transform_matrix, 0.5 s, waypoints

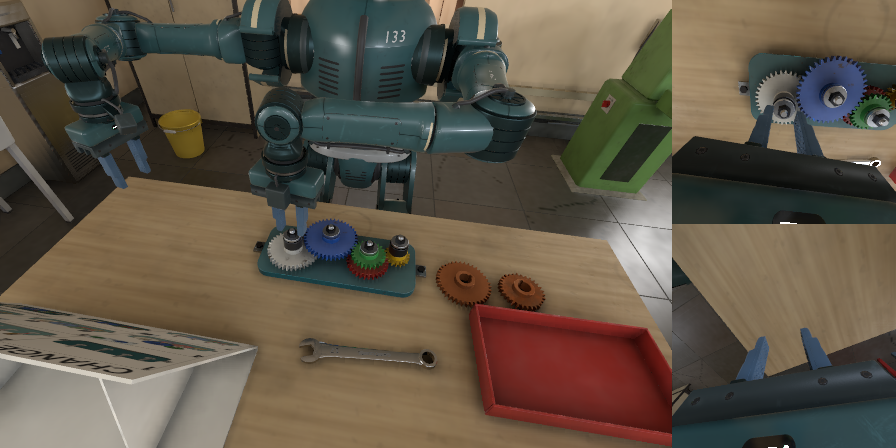R 366 -410 120, -1 0 -100, 97 -25 -1, 46. L 415 -80 88, 0 0 -100, 16 99 0, 30. Base. Camera 822 56 502, -71 -10 -69, -16 99 3
right matrix: 0.249 0.968 -0.006 0.366 0.968 -0.249 0.000 -0.410 -0.001 -0.006 -1.000 0.120; gripper: 0.046
left matrix: -0.988 0.156 0.001 0.415 0.156 0.988 0.000 -0.080 -0.001 0.001 -1.000 0.088; gripper: 0.030
base: 0.000 0.000 0.000

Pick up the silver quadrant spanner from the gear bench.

right matrix: 0.249 0.968 -0.006 0.365 0.968 -0.249 0.000 -0.410 -0.001 -0.006 -1.000 0.121
left matrix: -0.910 -0.415 -0.002 0.471 -0.415 0.910 0.003 -0.028 0.001 0.004 -1.000 0.103; gripper: 0.053
